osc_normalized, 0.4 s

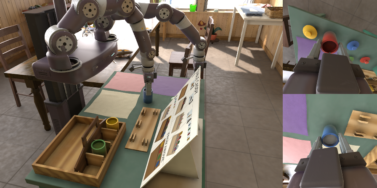R 324 127 927, 0 0 -100, 39 -92 0, 56. L 567 344 926, 1 0 -100, 21 -98 0, 55. Base. Camera 634 -872 1538, -28 81 -52, 95 32 -2

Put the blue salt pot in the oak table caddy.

[-0.003, -0.024, 0.225, 0.000, 0.000, 0.000, -0.07, -0.107, -0.071, 0.237, -0.004, 0.000, -0.014, -0.05, 0.000, 0.000, 0.000]
